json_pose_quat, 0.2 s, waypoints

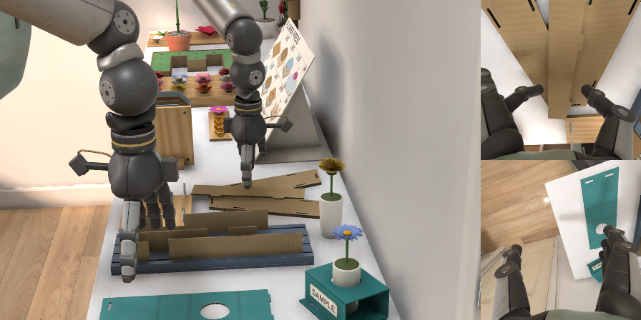R 475 -361 225, 0 0 -100, 0 100 0, 126, tips 0 -75 145, 23 74 147, 0 74 147, -23 74 147. L 535 274 54, -1 0 -100, 4 -100 0, 58, tips 0 42 141, 23 -103 129, 0 -34 133, -23 -98 133. Camera 776 -1331 771, -15 91 -39, 99 15 -3
{"right": {"position": [0.475, -0.361, 0.225], "rotation": [0.001, 0.000, -1.000, -0.001], "gripper": 0.126, "thumb": [0.000, -0.075, 0.145], "index": [0.023, 0.074, 0.147], "middle": [0.000, 0.074, 0.147], "ring": [-0.023, 0.074, 0.147]}, "left": {"position": [0.535, 0.274, 0.054], "rotation": [0.002, -1.000, -0.021, 0.006], "gripper": 0.058, "thumb": [0.000, 0.042, 0.141], "index": [0.023, -0.103, 0.129], "middle": [0.000, -0.034, 0.133], "ring": [-0.023, -0.098, 0.133]}}

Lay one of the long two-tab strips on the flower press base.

{"right": {"rotation": [0.001, -0.001, -1.000, -0.001]}, "left": {"position": [0.535, 0.273, 0.051], "gripper": 0.052, "thumb": [0.000, 0.037, 0.134], "index": [0.023, -0.102, 0.129], "ring": [-0.023, -0.102, 0.129]}}
